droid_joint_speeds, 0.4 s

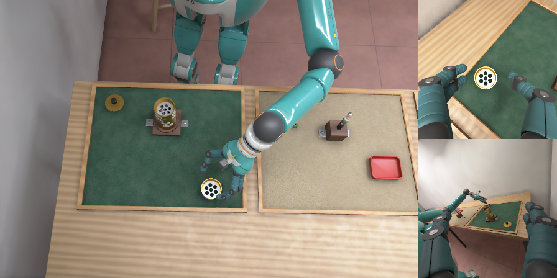R joints -10 36 74 136 -52 76 -99, 250 -360 314, 72 69 -7, 63 -70 -33, 126, tips 0 -75 146, 12 74 147, -12 74 147. L joints 61 40 -25 79 -119 72 -101, 661 166 85, 47 -41 -78, -65 -76 0, 72, tips 0 46 145, 12 -44 147, -12 -44 146. Torso joints 470. Base. Camera 928 184 1122, -34 -5 -94, -25 97 3

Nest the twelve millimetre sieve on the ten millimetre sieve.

[0.00, 0.00, 0.00, 0.00, 0.00, 0.00, 0.00, 0.00, 0.000, 0.000, 0.000, 0.000, 0.000, 0.000, 0.000, 0.000, 0.000, -0.05, -0.03, -0.01, -0.05, -0.02, -0.08, -0.05, 0.42, 0.000, 0.000, 0.000, 0.000, 0.000, 0.000, 0.000, 0.000, 0.000, -0.001, 0.000, 0.000, 0.000]
